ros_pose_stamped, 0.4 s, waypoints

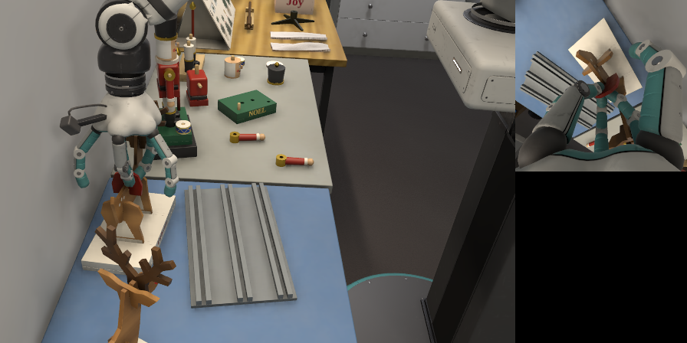R 686 270 132, 0 13 -99, -2 -99 -13, 5, tips 0 -5 146, 70 -23 147, 7 11 144, -6 11 144, -70 -23 147. Base. Camera 454 952 637, 3 -82 -57, -100 -8 6
pose: {position: {x: 0.6859, y: 0.2698, z: 0.1317}, orientation: {x: -0.998, y: 0.012, z: 0.002, w: 0.067}}
gripper: {position: 0.0047}
thumb: {thumb_x: 0.0000, thumb_y: -0.0050, thumb_z: 0.1455}
index: {index_x: 0.0696, index_y: -0.0229, index_z: 0.1470}
middle: {middle_x: 0.0070, middle_y: 0.0111, middle_z: 0.1442}
ring: {ring_x: -0.0065, ring_y: 0.0113, ring_z: 0.1443}
little: {little_x: -0.0699, little_y: -0.0225, little_z: 0.1470}
base: {forward: 0.0000, left: 0.0000, turn_left: 0.000}

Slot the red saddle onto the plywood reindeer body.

pose: {position: {x: 0.6847, y: 0.2713, z: 0.1269}, orientation: {x: -0.997, y: 0.013, z: 0.002, w: 0.071}}
gripper: {position: 0.0000}
thumb: {thumb_x: 0.0000, thumb_y: 0.0116, thumb_z: 0.1345}
index: {index_x: 0.0696, index_y: -0.0228, index_z: 0.1471}
middle: {middle_x: 0.0001, middle_y: 0.0001, middle_z: 0.1364}
ring: {ring_x: -0.0001, ring_y: -0.0002, ring_z: 0.1362}
little: {little_x: -0.0701, little_y: -0.0229, little_z: 0.1472}
base: {forward: 0.0004, left: 0.0000, turn_left: 0.000}
